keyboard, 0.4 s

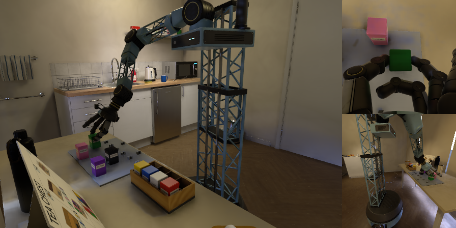R -423 391 1054, -53 76 -36, -62 -6 78, 43, tips 0 -32 176, 30 115 165, 0 34 180, -30 -26 119. Base. Camera 481, 0 25 97, 100 2 0

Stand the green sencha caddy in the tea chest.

> d25 r71 s18 x15
